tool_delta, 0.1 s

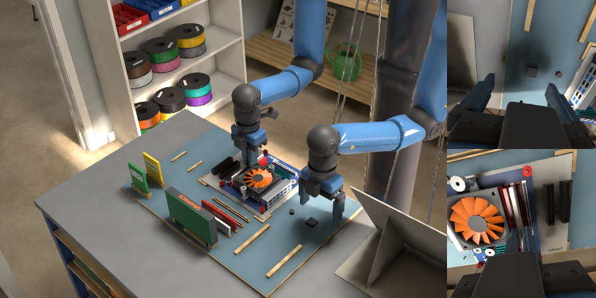R -10 1013 1192, 0 100 0, -70 0 71, 11. L 163 1006 980, 0 100 0, -70 0 71, 94. Base. Camera 1088, -6 63 78, 100 9 0

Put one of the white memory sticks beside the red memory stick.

R500501499500500500510 L500500500500500500500 B500500500
